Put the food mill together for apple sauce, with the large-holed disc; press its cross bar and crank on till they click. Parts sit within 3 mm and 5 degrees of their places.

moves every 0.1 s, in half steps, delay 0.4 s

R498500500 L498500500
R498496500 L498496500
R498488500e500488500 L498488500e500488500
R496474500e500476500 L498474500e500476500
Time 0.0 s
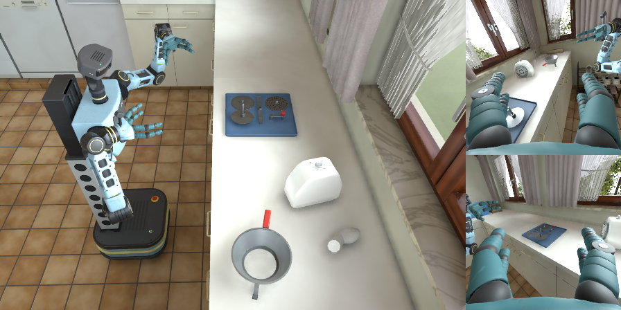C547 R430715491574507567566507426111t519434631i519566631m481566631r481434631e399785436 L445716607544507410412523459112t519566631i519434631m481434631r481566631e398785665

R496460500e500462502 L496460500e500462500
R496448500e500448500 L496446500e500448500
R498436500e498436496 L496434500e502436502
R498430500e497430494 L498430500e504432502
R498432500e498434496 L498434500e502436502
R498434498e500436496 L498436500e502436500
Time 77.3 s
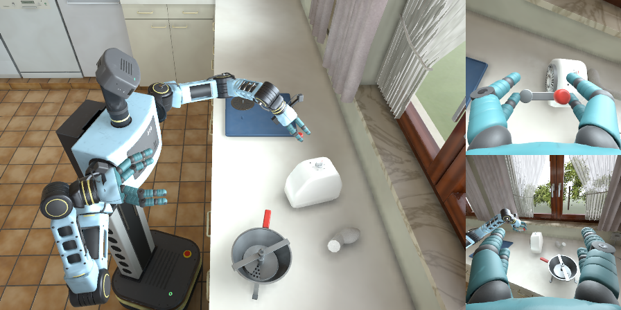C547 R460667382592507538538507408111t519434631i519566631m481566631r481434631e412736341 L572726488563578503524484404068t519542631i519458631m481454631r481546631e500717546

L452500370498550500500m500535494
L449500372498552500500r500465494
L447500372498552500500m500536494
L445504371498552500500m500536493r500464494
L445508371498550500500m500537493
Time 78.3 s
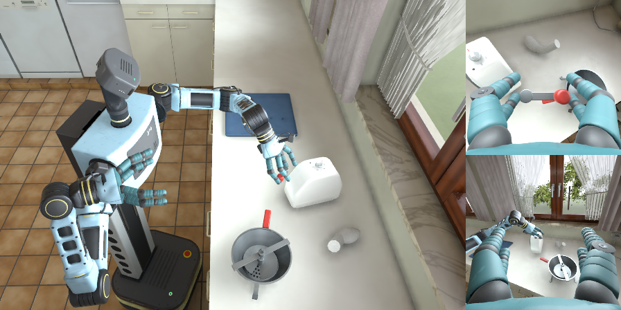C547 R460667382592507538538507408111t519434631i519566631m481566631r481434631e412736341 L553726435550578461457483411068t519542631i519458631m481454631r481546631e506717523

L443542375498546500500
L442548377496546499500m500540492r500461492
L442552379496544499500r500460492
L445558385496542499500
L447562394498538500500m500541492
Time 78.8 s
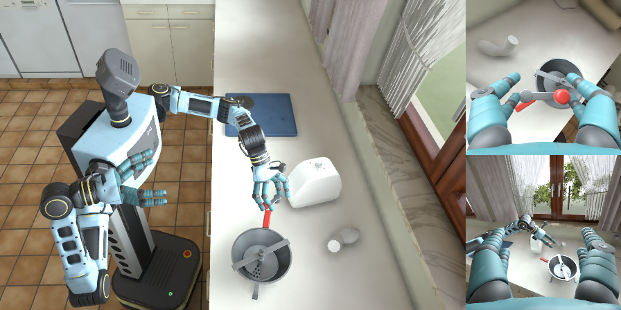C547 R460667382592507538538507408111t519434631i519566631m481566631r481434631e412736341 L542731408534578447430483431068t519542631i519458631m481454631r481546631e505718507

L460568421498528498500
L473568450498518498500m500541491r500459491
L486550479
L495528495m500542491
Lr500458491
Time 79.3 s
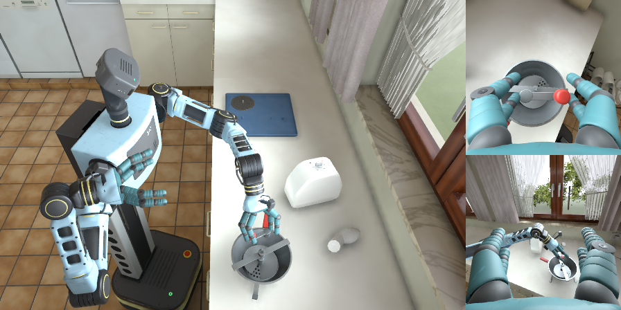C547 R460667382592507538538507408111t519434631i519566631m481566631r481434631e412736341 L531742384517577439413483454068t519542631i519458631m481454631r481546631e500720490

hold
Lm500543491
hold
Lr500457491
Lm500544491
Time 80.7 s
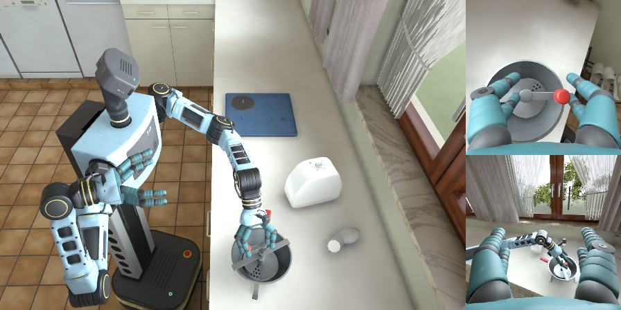C547 R460667382592507538538507408111t519434631i519566631m481566631r481434631e412736341 L529750379514577438410483459068t519542631i519458631m481454631r481546631e497723485

hold
L497500504
L497506506
L497510506498500498500
L497516506
L497518506
L497522506
L497522504
L497522504
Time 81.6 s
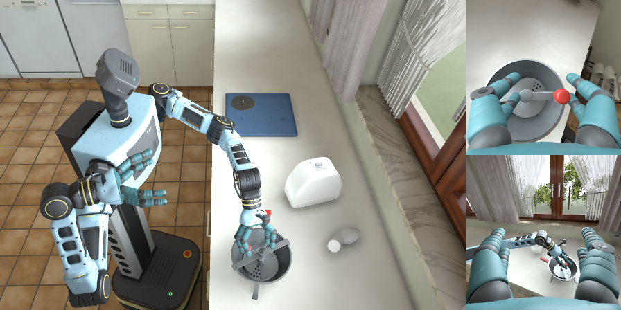C547 R460667382592507538538507408111t519434631i519566631m481566631r481434631e412736341 L529751380514577438410483459068t519542631i519458631m481454631r481546631e497724486

L497518504
hold
hold
hold
hold
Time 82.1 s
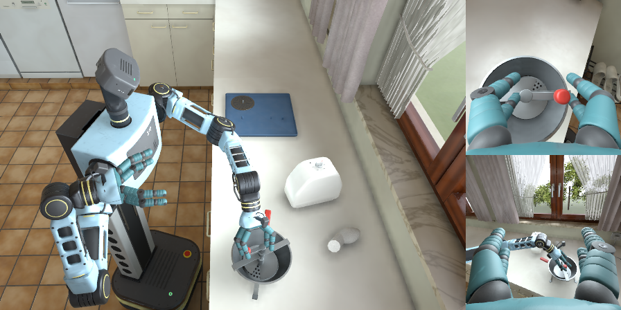C547 R460667382592507538538507408111t519434631i519566631m481566631r481434631e412736341 L529755380515576437410484459068t519542631i519458631m481454631r481546631e497726487

hold
Lt500509500i500491500m500519500r500481500
Lt500514500i500490500m500490499r500510499
Li500491500m500488499r500512499
Li500492500m500486498r500514498
Lm500491499r500509499
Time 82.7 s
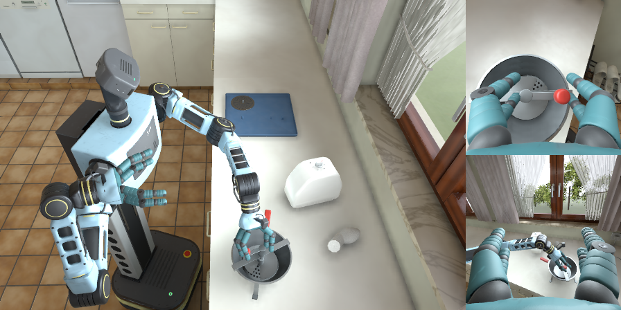C547 R460667382592507538538507408111t519434631i519566631m481566631r481434631e412736341 L528757380515576437410484459069t519543631i519457631m481454631r481546631e497727487

Lm500498500r500502500
Lm500502501r500498501
Lm500503501r500497501
hold
hold
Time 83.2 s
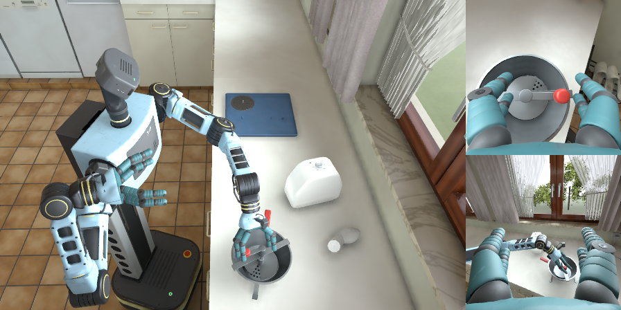C547 R460667382592507538538507408111t519434631i519566631m481566631r481434631e412736341 L528757380515576437410484459095t519556631i519444631m481441630r481559630e497727487

L492480498m500501500
L485464495
L472464486
L463480483
L468502486
L479518494
L490528500
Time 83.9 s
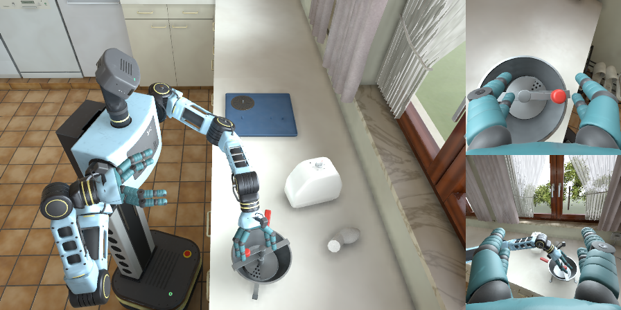C547 R460667382592507538538507408111t519434631i519566631m481566631r481434631e412736341 L527754379515576437410484459096t519556631i519444631m481444631r481557631e497726486

L495530503
L499532504
Lm500502501
hold
hold
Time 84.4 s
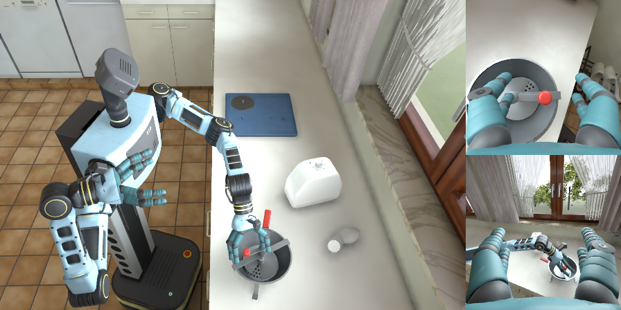C547 R459667382592507538538507408111t519434631i519566631m481566631r481434631e412736341 L523754377516576437410486459096t519556631i519444631m481442630r481557631e496725485

hold
L505502505m500502501e496510497
L509484508
L523482517
L536488525
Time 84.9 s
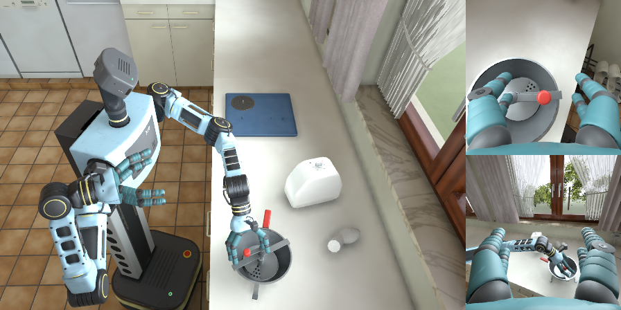C547 R459667382592507538538507408111t519434631i519566631m481566631r481434631e412737341 L522755376518576438409489460096t519556631i519444631m481441629r481557631e496725484

L532508525497498506500
L521524518
L508526510
hold
hold
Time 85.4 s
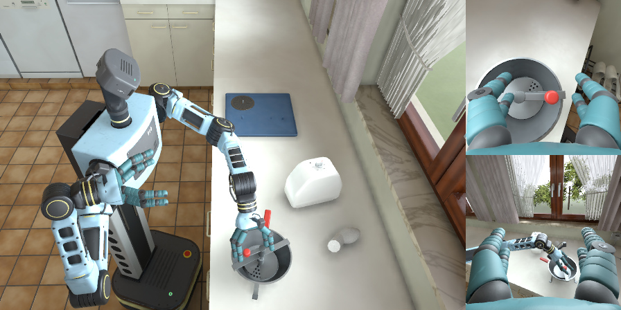C547 R460667382592507538538507408111t519434631i519566631m481566631r481434631e412736341 L527753379515577438410485459096t519556631i519444631m481443630r481557631e496725485

L499502504
hold
hold
Lm500508501r500494500
Lm500513502r500489502
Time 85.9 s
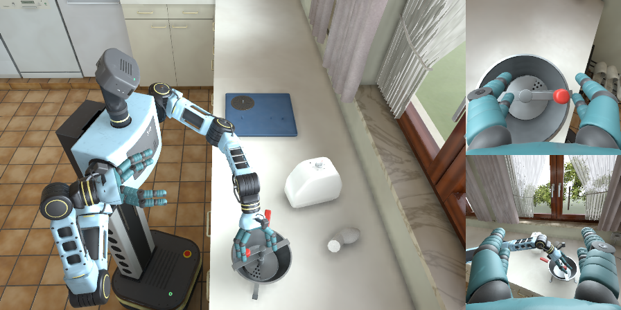C547 R460667382592507538538507408111t519434631i519566631m481566631r481434631e412736341 L529757380515577437410484459096t519556631i519444631m481443630r481557631e496727487

Lm500513502r500489502
Lm500510501r500490501
Lm500509500r500493500
Lm500511500r500492500
hold
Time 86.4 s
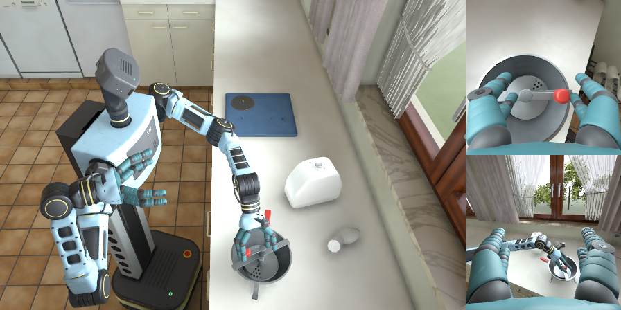C547 R460667382592507538538507408111t519434631i519566631m481566631r481434631e412736341 L528757380515577437410484459096t519556631i519444631m481451632r481550632e497727487

Lm500510500
hold
hold
L497490504
L497484504
hold
hold
L497494504
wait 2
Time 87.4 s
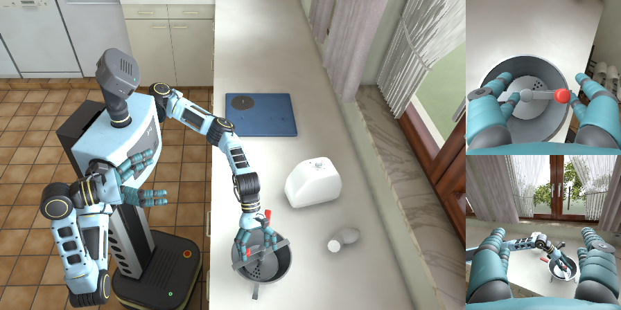C547 R460667382592507538538507408111t519434631i519566631m481566631r481434631e412736341 L529756380515577437410484459096t519556631i519444631m481454632r481548632e497727487

hold
L497504504
L497510504
L497512504
hold
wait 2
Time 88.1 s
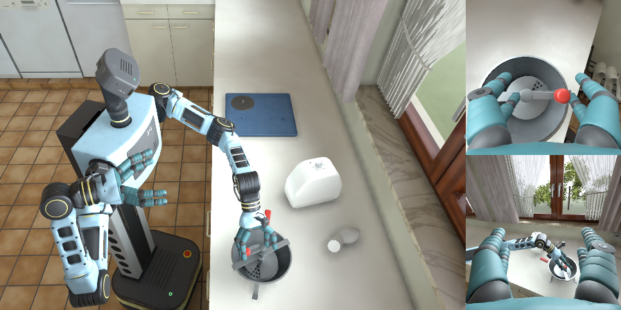C547 R460667382592507538538507408111t519434631i519566631m481566631r481434631e412736341 L529755380515576437410484459096t519556631i519444631m481454632r481548632e497726487

hold
Lm500505500r500496500
Lm500501500r500501500
Lt500502500i500498500m500498500r500502500
Lt500505500i500495500m500496500r500504500
Lt500508500i500492500m500485500r500512500
Lt500505500i500495500m500485500r500512500
Lm500489499r500510499
hold
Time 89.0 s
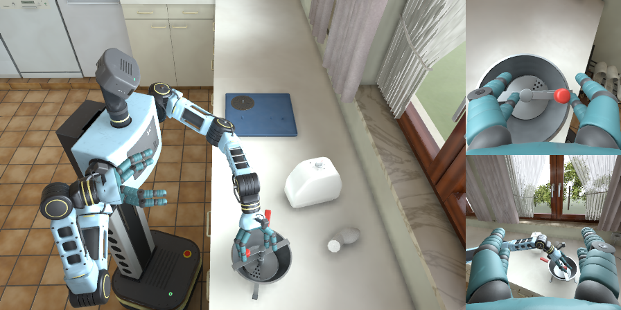C547 R460667382592507538538507408111t519434631i519566631m481566631r481434631e412736341 L529757380515577437410484459097t519557631i519444631m481452632r481549632e497727487

hold
hold
L497486504
L497464504
L499436506
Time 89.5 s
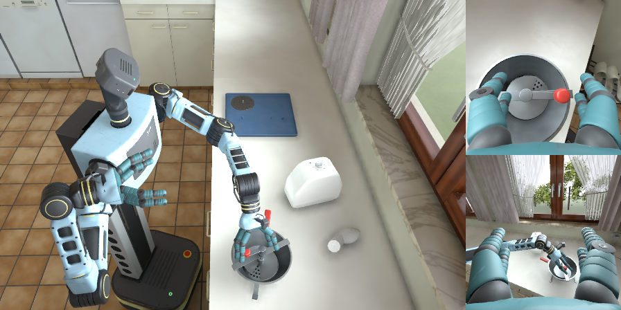C547 R460667382592507538538507408111t519434631i519566631m481566631r481434631e412736341 L528757380515577437410484459110t519564631i519437631m481437631r481562631e497727487

L496416511
L493408527
L487410546
L487420559
L487436559
L489454547
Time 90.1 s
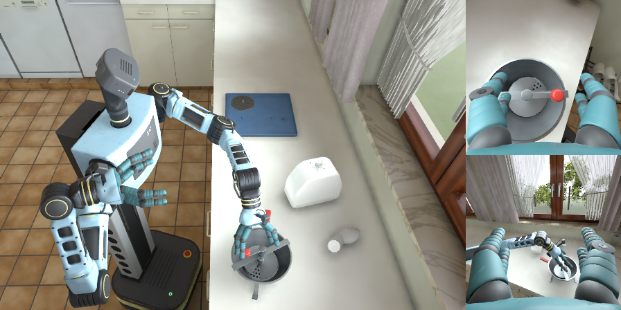C547 R460667382592507538538507408111t519434631i519566631m481566631r481434631e412736341 L528749380515576437410484459110t519564631i519437631m481437631r481563631e497724487

L492474529
hold
L497496507
hold
hold
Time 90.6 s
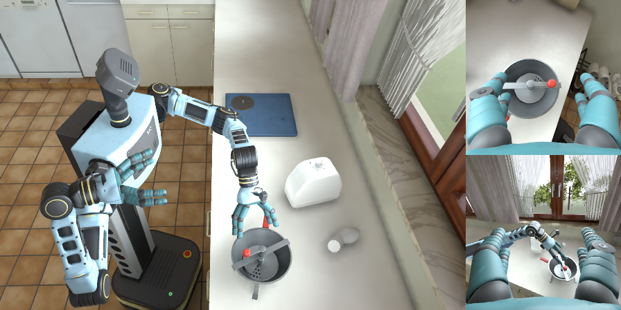C547 R460667382592507539538507408111t519434631i519566631m481566631r481434631e412736341 L526735389515576437410484459110t519564631i519437631m481437631r481563631e502719494

hold
hold
hold
hold
hold
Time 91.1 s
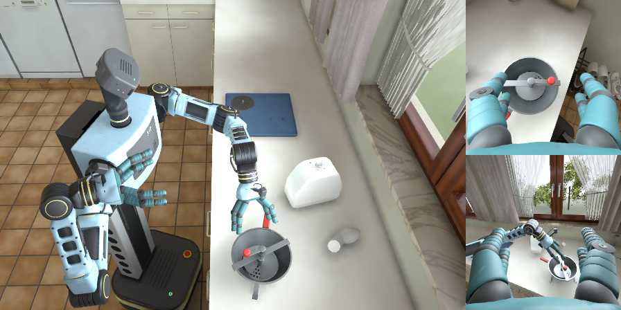C547 R460667382592507538538507408111t519434631i519566631m481566631r481434631e412736341 L526733391515577437410484459110t519564631i519437631m481437631r481563631e502719496

hold
hold
hold
hold
hold
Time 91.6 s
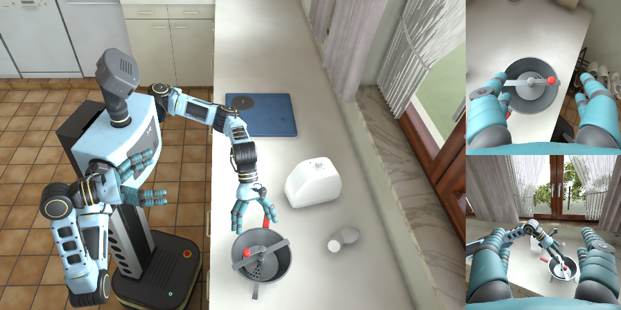C547 R460667382592507538538507408111t519434631i519566631m481566631r481434631e412736341 L526733391515577437410484459110t519564631i519437631m481437631r481563631e502719496

hold
hold
hold
hold
hold
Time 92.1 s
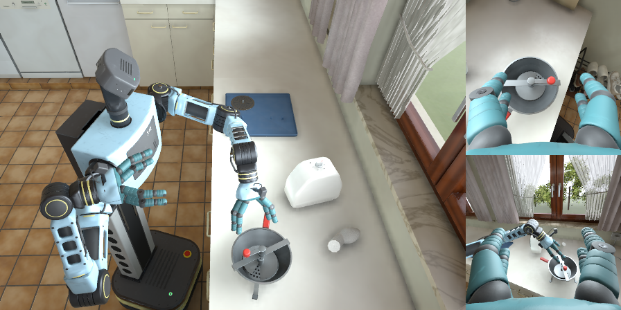C547 R460667382592507538538507408111t519434631i519566631m481566631r481434631e412736341 L526733391515577437410484459110t519564631i519437631m481437631r481563631e502719496

done
